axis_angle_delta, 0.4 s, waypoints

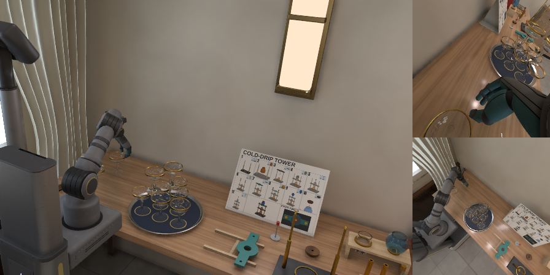R 565 193 148, 29 35 -89, -14 -90 -40, 20, tips 12 23 104, 17 56 105, 3 56 105. Base. Camera -781 -858 977, 84 37 -39, 43 -90 8

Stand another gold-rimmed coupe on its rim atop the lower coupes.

position: 1.5 2.1 -1.0; rotation: -0.19 -0.39 0.90 1.7; gripper: 2.0; thumb: 0.0 0.0 0.0; index: 0.0 0.0 0.0; middle: 0.0 0.0 0.0
base: 0.0 0.0 0.0
